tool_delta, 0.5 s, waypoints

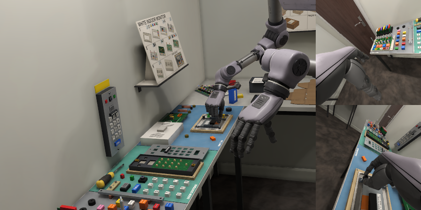R 219 651 1715, -1 100 -5, -61 -4 -79, 0, tips 15 36 124, 21 58 125, 5 44 65, -12 42 58, -28 40 53. L 204 423 909, 0 100 0, 93 0 36, 96, tips 15 12 123, 26 -105 124, 5 -106 125, -16 -106 122, -40 -102 103. Base. Camera 706, -3 30 95, 99 11 0

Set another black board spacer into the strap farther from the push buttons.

R501500507500500500499t502503499i500496499m500500501r500499501l500499501 L500500500 B500500500
